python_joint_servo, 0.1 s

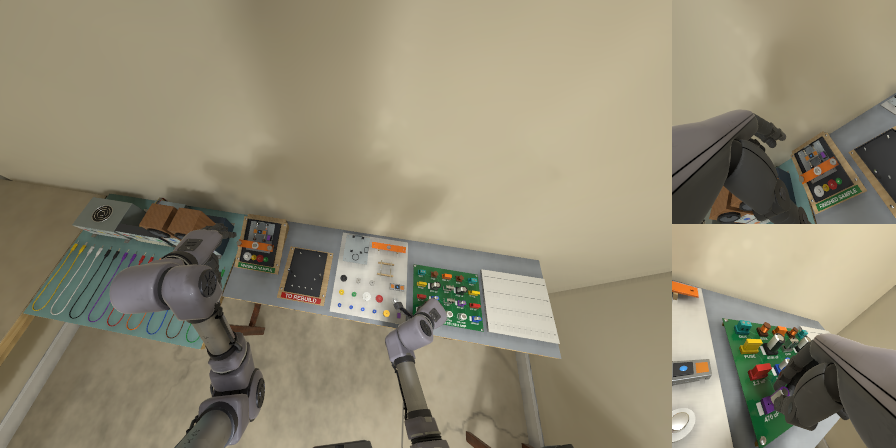R joints -28 -6 95 -54 -55 88, 265 -333 53, 5 -9 -99, 43 -89 10, 5, tips 13 39 123, 22 59 126, 5 58 126, -12 43 55, -28 41 51. L joints 8 -1 139 2 -107 -9, 428 265 374, 7 6 -100, -99 15 -6, 96, tips 15 12 123, 26 -105 124, 5 -106 125, -16 -106 122, -40 -102 103. Torso joints 738. Base. Head -6 64. Camera 221 -6 930, 43 -4 -90, -10 -100 0
right.servo_j([-0.485, -0.108, 1.650, -0.940, -0.967, 1.534])
right.gripper.move(0.005)
right.move_thumb(0.013, 0.039, 0.123)
right.move_index(0.022, 0.059, 0.126)
right.move_middle(0.005, 0.058, 0.126)
right.move_ring(-0.012, 0.043, 0.055)
right.move_little(-0.028, 0.041, 0.051)
left.servo_j([0.140, -0.016, 2.422, 0.030, -1.859, -0.161])
left.gripper.move(0.096)
left.move_thumb(0.015, 0.012, 0.123)
left.move_index(0.026, -0.105, 0.124)
left.move_middle(0.005, -0.106, 0.125)
left.move_ring(-0.016, -0.106, 0.122)
left.move_little(-0.040, -0.102, 0.103)
torso.move(0.738)
base.move(0.000, 0.000, 0.000)
head.move(-0.099, 1.122)

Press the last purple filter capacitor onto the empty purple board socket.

right.servo_j([-0.495, -0.115, 1.616, -1.046, -0.932, 1.618])
right.gripper.move(0.000)
right.move_thumb(0.023, 0.086, 0.089)
right.move_index(0.019, 0.029, 0.110)
right.move_middle(0.005, 0.030, 0.108)
left.servo_j([0.138, -0.015, 2.422, 0.031, -1.858, -0.160])
